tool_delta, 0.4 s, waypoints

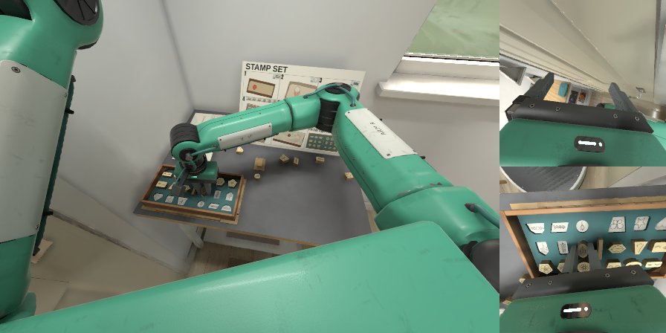R -148 503 295, -1 100 -2, -100 -1 3, 20. L -328 -227 40, -66 53 -54, 1 72 70, 110. Base. Head -12 52. Camera 540, 0 79 61, 100 0 0

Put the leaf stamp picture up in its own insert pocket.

R500500502500500501494 L500500500 B500500500
